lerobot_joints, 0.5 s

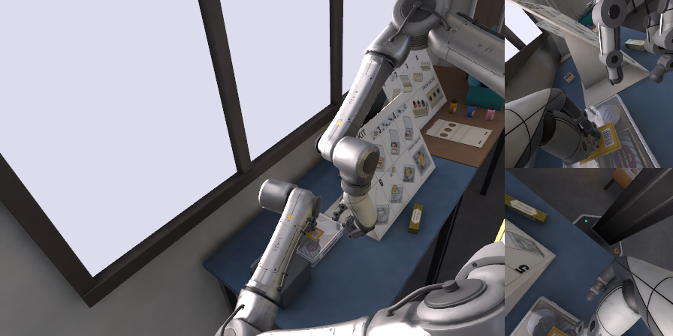R joints 112 33 -116 113 -72 43 81, 446 -13 122, 56 11 -82, -82 -3 -57, 21, tips 14 25 134, 16 77 135, 7 47 80, -11 44 71. L joints 43 34 -48 116 60 -72 -3, 553 13 59, 0 0 -100, -26 97 0, 0, tips 18 -49 131, 27 -57 137, 6 -47 131, -11 -45 64. Torso joints 665. Base. Camera 86 486 780, 67 -45 -59, -64 -75 -15
{"right_j1.pos": 112.4, "right_j2.pos": 33.3, "right_j3.pos": -116.3, "right_j4.pos": 113.1, "right_j5.pos": -72.4, "right_j6.pos": 43.2, "right_j7.pos": 81.1, "right_grip.pos": 20, "right_thumb_x.pos": 14.3, "right_thumb_y.pos": 24.8, "right_thumb_z.pos": 134.2, "right_index_x.pos": 16.3, "right_index_y.pos": 76.6, "right_index_z.pos": 135.1, "right_middle_x.pos": 7.0, "right_middle_y.pos": 46.7, "right_middle_z.pos": 80.0, "right_ring_x.pos": -10.6, "right_ring_y.pos": 43.5, "right_ring_z.pos": 71.1, "left_j1.pos": 42.6, "left_j2.pos": 33.6, "left_j3.pos": -48.1, "left_j4.pos": 116.1, "left_j5.pos": 59.6, "left_j6.pos": -72.0, "left_j7.pos": -2.6, "left_grip.pos": 0, "left_thumb_x.pos": 18.5, "left_thumb_y.pos": -48.9, "left_thumb_z.pos": 131.5, "left_index_x.pos": 27.1, "left_index_y.pos": -57.3, "left_index_z.pos": 136.6, "left_middle_x.pos": 5.9, "left_middle_y.pos": -47.4, "left_middle_z.pos": 131.3, "left_ring_x.pos": -10.9, "left_ring_y.pos": -45.2, "left_ring_z.pos": 63.6, "t1.pos": 665.2, "forward.pos": 0.0, "left.pos": 0.0, "turn_left.pos": 0.0}

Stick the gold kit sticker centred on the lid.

{"right_j1.pos": 114.7, "right_j2.pos": 37.5, "right_j3.pos": -114.4, "right_j4.pos": 121.0, "right_j5.pos": -68.0, "right_j6.pos": 44.8, "right_j7.pos": 81.7, "right_grip.pos": 20, "right_thumb_x.pos": 14.4, "right_thumb_y.pos": 24.6, "right_thumb_z.pos": 134.2, "right_index_x.pos": 16.2, "right_index_y.pos": 76.7, "right_index_z.pos": 135.1, "right_middle_x.pos": 7.0, "right_middle_y.pos": 46.7, "right_middle_z.pos": 80.0, "right_ring_x.pos": -10.6, "right_ring_y.pos": 43.7, "right_ring_z.pos": 71.3, "left_j1.pos": 42.5, "left_j2.pos": 33.6, "left_j3.pos": -48.2, "left_j4.pos": 116.2, "left_j5.pos": 59.6, "left_j6.pos": -72.0, "left_j7.pos": -2.5, "left_grip.pos": 0, "left_thumb_x.pos": 17.5, "left_thumb_y.pos": -44.9, "left_thumb_z.pos": 131.5, "left_index_x.pos": 26.0, "left_index_y.pos": -54.8, "left_index_z.pos": 135.5, "left_middle_x.pos": 6.4, "left_middle_y.pos": -52.8, "left_middle_z.pos": 134.1, "left_ring_x.pos": -10.9, "left_ring_y.pos": -44.5, "left_ring_z.pos": 64.9, "t1.pos": 663.7, "forward.pos": 0.1, "left.pos": 0.0, "turn_left.pos": 0.0}
